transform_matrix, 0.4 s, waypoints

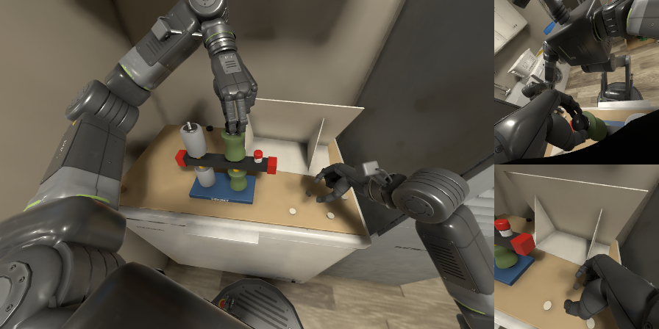R 420 -40 959, -13 49 -87, 97 26 0, 32, tips 16 15 124, 15 79 125, 6 43 74, -10 40 66, -22 39 59. L 390 205 1138, 0 0 -100, 66 75 0, 31, tips 16 -24 124, 24 -70 126, 6 -71 126, -10 -43 56, -22 -42 51. Base. Head 23 44. Camera 97 33 1358, 62 29 -73, 40 -92 -2
right matrix: -0.224 0.966 -0.126 0.420 0.836 0.257 0.485 -0.040 0.502 0.003 -0.865 0.959; gripper: 0.032; thumb: 0.016 0.015 0.124; index: 0.015 0.079 0.125; middle: 0.006 0.043 0.074; ring: -0.010 0.040 0.066; little: -0.022 0.039 0.059
left matrix: -0.747 0.665 0.001 0.390 0.665 0.747 0.000 0.205 0.000 0.001 -1.000 1.138; gripper: 0.031; thumb: 0.016 -0.024 0.124; index: 0.024 -0.070 0.126; middle: 0.006 -0.071 0.126; ring: -0.010 -0.043 0.056; little: -0.022 -0.042 0.051
base: 0.000 0.000 0.000
head: 0.409 0.769

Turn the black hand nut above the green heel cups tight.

right matrix: -0.224 0.966 -0.126 0.420 0.836 0.257 0.486 -0.040 0.502 0.003 -0.865 0.959; thumb: 0.016 0.015 0.125; little: -0.022 0.039 0.060
left matrix: -0.999 -0.053 -0.003 0.388 -0.053 0.999 0.005 0.206 0.003 0.005 -1.000 1.138; gripper: 0.040; thumb: 0.015 -0.019 0.125; index: 0.024 -0.075 0.126; middle: 0.006 -0.074 0.126; ring: -0.010 -0.042 0.057; little: -0.022 -0.041 0.052
